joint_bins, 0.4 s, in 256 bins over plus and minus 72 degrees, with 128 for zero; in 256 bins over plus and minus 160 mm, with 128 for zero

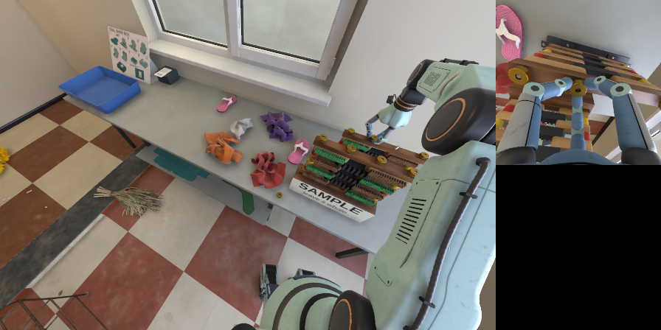R joints 21 44 59 3 70 104, 585 -225 252, -1 0 -100, -59 -81 1, 22, tips 0 -19 146, 16 10 146, -18 8 146. Torso joints 277. Base. Camera 41 220 774, 54 8 -84, 14 -99 0

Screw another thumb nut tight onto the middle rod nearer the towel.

128 128 129 128 127 218 14 128 128 128 129 128 128 127 129 128 128 128 128 128
